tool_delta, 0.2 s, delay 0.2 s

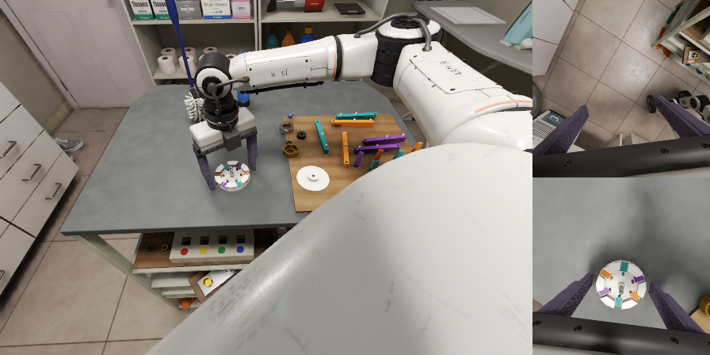R -87 460 393, 0 100 0, 84 0 54, 108. L -572 253 -166, 0 100 0, 74 0 67, 128. Base. Head -42 50. Camera 475, 0 77 64, 100 0 0

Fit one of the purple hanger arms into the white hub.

R500500489500500500499 L500500500 B500500500 E501500
